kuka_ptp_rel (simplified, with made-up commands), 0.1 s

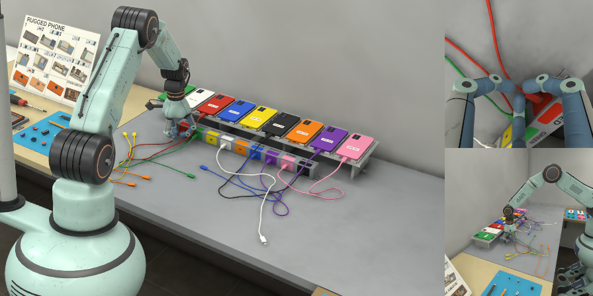R joints -11 42 86 -2 44 17, 531 113 18, -1 0 -100, 100 -7 -1, 13, tips 0 -15 133, 13 7 132, -13 8 132. Torso joints 245. Base. Camera -874 -842 1019, 74 41 -53, 48 -87 0

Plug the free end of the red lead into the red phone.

GRIP(4.6)
SET_thumb({thumb_x 0.0, thumb_y 2.5, thumb_z 0.0})
SET_index({index_x -2.1, index_y -1.1, index_z 0.0})
SET_middle({middle_x 2.0, middle_y -1.1, middle_z 0.4})
